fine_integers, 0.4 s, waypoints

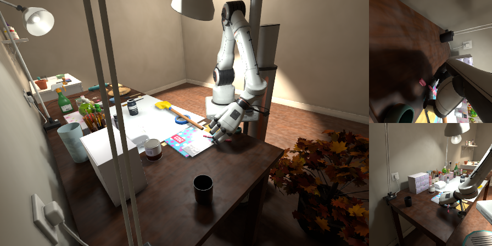R 146 438 5, 50 -30 -82, 46 89 -5, 5, tips 25 48 155, 25 85 157, 9 62 105, -14 57 94, -31 56 84. Camera 214 1148 507, 10 -87 -49, -99 -7 -9
14617,43819,543,5802,24753,-2487,465,2453,4759,15471,2532,8547,15678,906,6161,10546,-1411,5688,9387,-3060,5564,8450

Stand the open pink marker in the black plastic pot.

14621,43825,551,5804,24757,-2483,11,2455,5474,15474,2609,7709,15697,894,6152,10509,-1416,5695,9378,-2967,5557,8368
